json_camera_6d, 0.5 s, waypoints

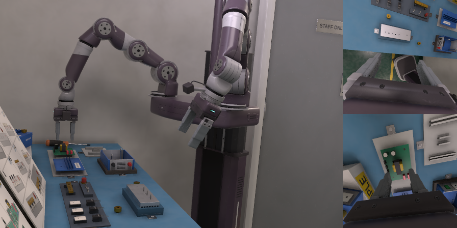R -445 97 1618, -6 99 13, 94 2 34, 47. L 50 64 1145, -48 84 23, -25 -39 89, 94. Base. Camera 431, 7 -99 -14
{"right": {"position": [-0.445, 0.097, 1.618], "rotation": [-0.337, -0.143, 0.931, 0.939, 0.016, 0.342], "gripper": 0.047}, "left": {"position": [0.050, 0.064, 1.145], "rotation": [-0.838, -0.368, -0.402, -0.253, -0.390, 0.885], "gripper": 0.094}, "base": [0.000, 0.000, 0.000]}

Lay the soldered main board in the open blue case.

{"right": {"position": [-0.452, 0.104, 1.624], "rotation": [-0.346, -0.148, 0.926, 0.935, 0.021, 0.353], "gripper": 0.047}, "left": {"position": [0.051, 0.064, 1.145], "rotation": [-0.838, -0.368, -0.402, -0.253, -0.390, 0.885], "gripper": 0.094}, "base": [0.000, 0.000, 0.001]}
